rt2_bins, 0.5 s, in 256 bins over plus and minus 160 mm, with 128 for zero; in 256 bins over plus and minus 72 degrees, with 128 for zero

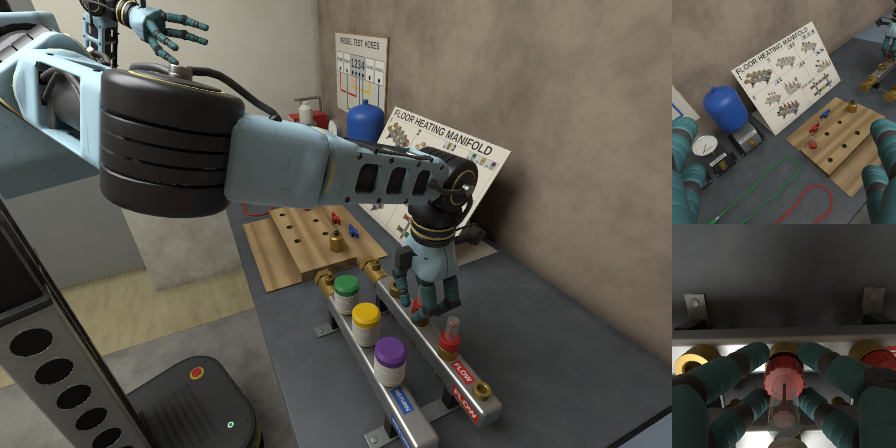R 382 -570 106, 0 1 -100, -37 -93 -1, 18, tips 19 -17 131, 19 17 131, -19 17 131, -19 -17 131. L 398 155 449, 54 -72 -44, -84 -49 -24, 112, tips 19 66 131, 19 -66 131, -19 -66 131, -19 66 131. Base. Camera 23 -773 514, 56 63 -54, 73 -68 -4

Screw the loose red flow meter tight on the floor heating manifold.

0 128 127 128 128 127 234 216 128 128 128 128 128 128 128 128 128 128 128 128 128 128 128 128 128 128 0 128 128 128 128 128 128 128 128 128 128 128 128 128 128 128
